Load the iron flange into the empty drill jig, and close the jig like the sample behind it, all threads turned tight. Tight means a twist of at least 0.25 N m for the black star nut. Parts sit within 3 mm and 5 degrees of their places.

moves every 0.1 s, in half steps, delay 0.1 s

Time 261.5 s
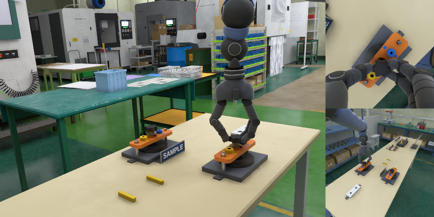C514 R550580467500600500598500481032t500473676i515527677m485527678e585451560

R503496503503594500500e500502503
R503496503500596500500
R504496501500598500500
R504496501500600500500e502520510
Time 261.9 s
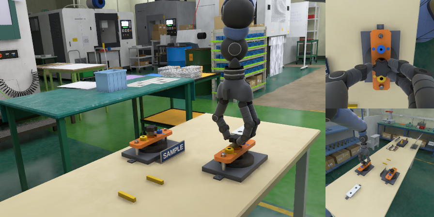C514 R551580467500600500564500423032t500473676i515528677m485528678e585452561

R504496501501600501500
R506496500501600501500
R506496500501600499500e502516510
R504496499501592499500
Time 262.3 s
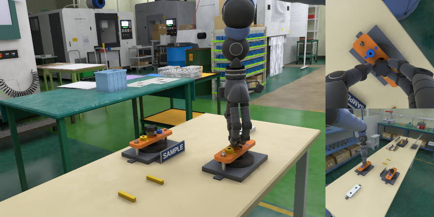C514 R551580467499600500498500400032t500473676i515527677m485528678e585456563

R504496499501578499500e500506503
R504496499500564500500e503494500
R504496499501552501500
R503496500501544501500
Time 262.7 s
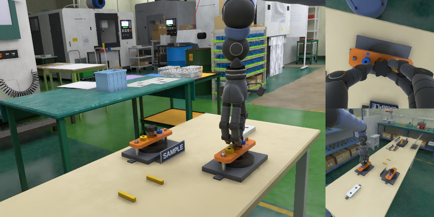C514 R552580467500600499443500418032t500473676i515527677m485528678e585457563

R501496499500538500500
R503496500501536499500
R503496500501534499500e499502499
R501496499500534500500
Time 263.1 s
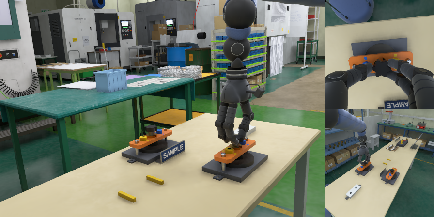C514 R552580467500600500422500438032t500473676i515527677m485528678e585458563

R501496499500534500500
R503496500500528500500
R503496500501520499500
R503496500501514499500
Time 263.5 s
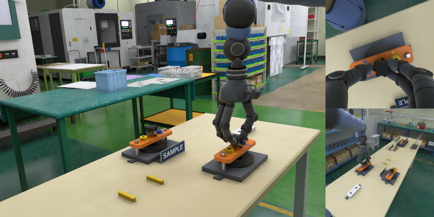C514 R552580467500600500410500456032t500473676i515527677m485528678e585459563

R501498499500500500500
hold
hold
hold
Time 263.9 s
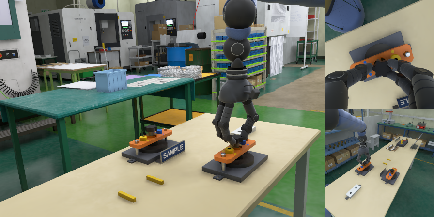C514 R552580467500600500409500459032t500473676i515527677m485528677e585459564

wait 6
Rt500515495i500488496m500487496
Rt500501500i500499500m500499500
Rt500499500i500501500m500501500
Rt500498500i500503500m500502500
R503498497t500497500i500504500m500503500
Rt500495500i500505500m500504500
Rt500495500i500506500m500504500
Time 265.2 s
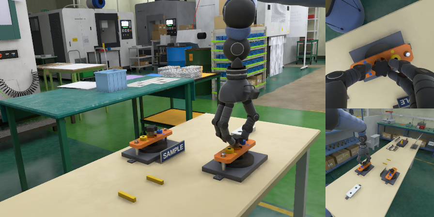C514 R552580467500600500409500459039t500469676i515531677m485531678e585459563

hold
Ri500502500
hold
R503490497t500496500i500502500m500503500e503490500
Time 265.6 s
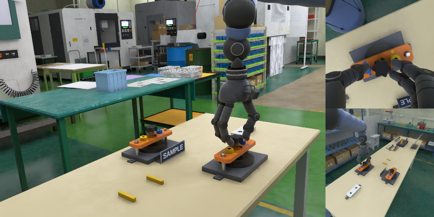C514 R552580467500600500409500459048t500465676i515535678m485535678e585459563

R501476499e507464496
R503458497500492506500e514446497
R504442499500476514500e526446511
R504434499502458527500e534454525
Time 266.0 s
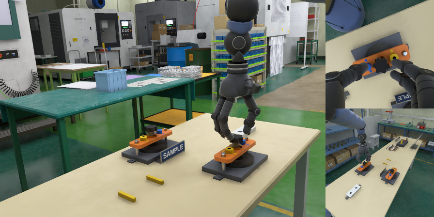C514 R552574467497600500411497455053t500461676i515537678m485537678e586452562

R507436501505444547500e544462538
R508440500509436559500e544470540
R510444498516436563500e536482538
R507446496519442555500e527488527
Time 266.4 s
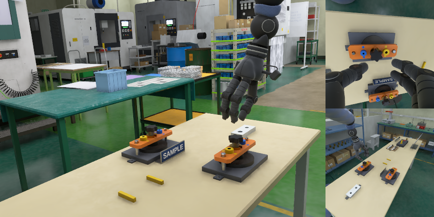C514 R552561467464593496441474423054t500461676i515537678m485537678e594443568

R506452497519456541500e521488518
R503464497514472522500
R503482497507488510500
hold
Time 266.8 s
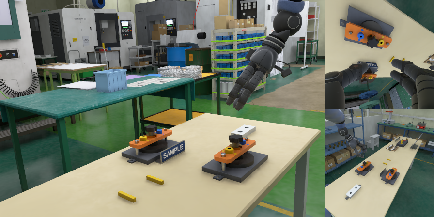C514 R553553467444582493473473408054t500461676i515537678m485537678e598439571

hold
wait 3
R504498496
hold
hold
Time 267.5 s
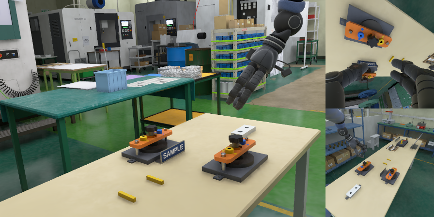C514 R553553467443582493473473408054t500461676i515537678m485537678e598439571

hold
hold
hold
hold
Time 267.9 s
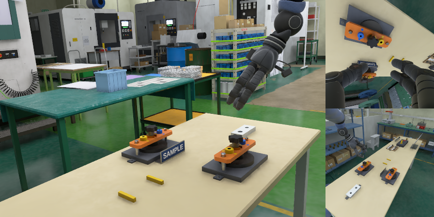C514 R553553467443582493473473408054t500461676i515537678m485537678e598438571

hold
hold
hold
hold
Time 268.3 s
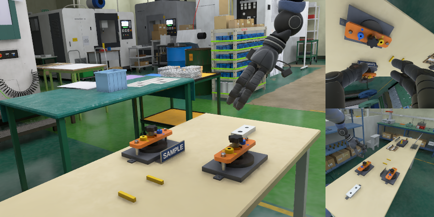C514 R553553467443582493473473408054t500461676i515537678m485537678e598438571

done
